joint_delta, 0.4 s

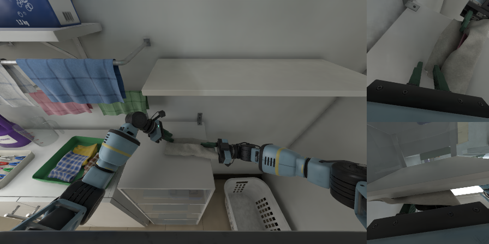R joints 76 41 -97 75 10 53 47, 496 -96 895, 9 100 0, -100 9 -1, 47. L joints 55 12 -25 82 57 -84 133, 570 68 897, 17 -63 -76, -97 -25 0, 26. Torso joints 473. Base. Head 0 43. Camera 151 0 1399, 73 0 -68, 0 -100 0

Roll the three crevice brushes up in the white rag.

R501500500500500500500500 L495501499505498501501487 B500500500 E499500
